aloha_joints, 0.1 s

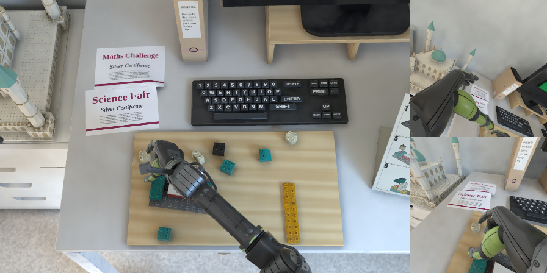R joints 32 17 -51 90 23 -51 65, 518 40 74, -1 57 -82, 100 -1 -1, 43, tips 14 7 124, 15 86 125, 7 43 74, -10 40 66, -21 39 60. L joints 11 53 19 115 76 -61 68, 498 328 391, 40 -83 -39, -89 -45 6, 96, tips 15 12 123, 21 -106 124, 4 -106 125, -13 -107 122, -28 -104 102. Torso joints 428. Base. Camera 5 -183 1395, 41 5 -91, 2 -100 -5
[0.191, 0.928, 0.331, 2.008, 1.330, -1.067, 1.180, 1.00, 0.015, 0.012, 0.123, 0.021, -0.106, 0.124, 0.004, -0.106, 0.125, -0.013, -0.107, 0.122, -0.028, -0.104, 0.102, 0.552, 0.294, -0.887, 1.579, 0.409, -0.892, 1.127, 0.45, 0.014, 0.007, 0.124, 0.015, 0.086, 0.125, 0.007, 0.043, 0.074, -0.010, 0.040, 0.066, -0.021, 0.039, 0.060, 0.428, 0.000, 0.000, 0.000]

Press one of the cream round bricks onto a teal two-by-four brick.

[0.189, 0.927, 0.334, 2.009, 1.331, -1.067, 1.180, 1.00, 0.015, 0.012, 0.123, 0.021, -0.106, 0.124, 0.004, -0.106, 0.125, -0.013, -0.107, 0.122, -0.028, -0.104, 0.102, 0.633, 0.276, -0.917, 1.364, 0.686, -0.671, 0.925, 0.45, 0.015, 0.007, 0.124, 0.015, 0.087, 0.125, 0.007, 0.043, 0.074, -0.010, 0.040, 0.066, -0.021, 0.039, 0.060, 0.428, 0.000, 0.000, 0.000]
